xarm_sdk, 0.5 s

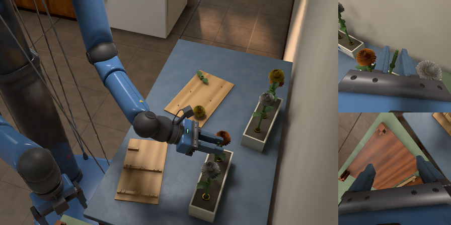R 441 -216 210, 7 0 -100, 20 98 1, 94. L 625 209 241, 75 56 -35, 60 -80 0, 26. Base. Camera 905 -324 1048, -44 50 -75, 75 66 0
right.set_servo_cartesian([440.7, -215.9, 209.7, 179.2, 3.9, 168.5])
right.set_gripper_position(850)
left.set_servo_cartesian([625.3, 209.2, 241.4, 179.9, -69.6, 36.7])
left.set_gripper_position(235)
base.move(0.0, 0.0, 0.0)

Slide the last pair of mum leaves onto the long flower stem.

left.set_servo_cartesian([611.6, 200.9, 248.9, 179.5, -69.6, 37.5])
base.move(0.1, -0.1, 0.0)
